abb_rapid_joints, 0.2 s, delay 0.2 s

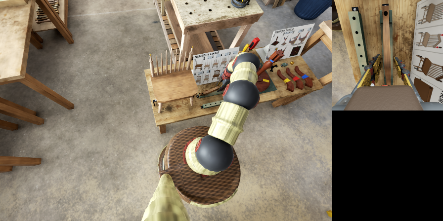R joints 40 70 28 48 1 33 -130, 566 -440 101, 0 1 -100, 100 1 0, 42. Torso joints 330. Base. Camera 34 172 1236, 35 -8 -93, -23 -97 0
MoveAbsJ [39.6,70.1,28.3,48.0,0.5,33.5,-130.3], vmax, fine, tool0;
g_MoveTo 41.9;
Set_torso [330.4];
Set_base [0.0,0.0,0.0];

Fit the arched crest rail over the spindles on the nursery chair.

MoveAbsJ [39.5,70.2,28.2,47.9,0.6,33.8,-130.3], vmax, fine, tool0;
g_MoveTo 1.9;
